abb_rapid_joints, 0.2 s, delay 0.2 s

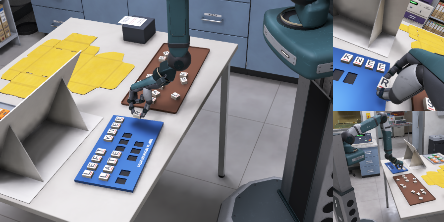R joints 17 63 117 -42 34, 551 -115 51, 27 28 -92, 72 -69 0, 12, tips 15 28 124, 16 65 125, 7 44 63. Torso joints 788. Base. Camera 689 1049 937, -16 -78 -61, -97 23 -5
MoveAbsJ [16.8,63.0,116.6,-42.2,34.4], vmax, fine, tool0;
g_MoveTo 12.2;
Set_thumb [15.5,27.7,124.0];
Set_index [15.7,65.4,125.4];
Set_middle [6.9,44.5,63.4];
Set_torso [787.7];
Set_base [0.0,0.0,0.0];

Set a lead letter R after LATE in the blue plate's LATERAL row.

MoveAbsJ [5.2,65.3,105.9,-33.8,34.2], vmax, fine, tool0;
g_MoveTo 0.0;
Set_thumb [16.4,40.5,120.4];
Set_index [17.1,53.6,122.0];
Set_middle [6.9,44.5,63.3];
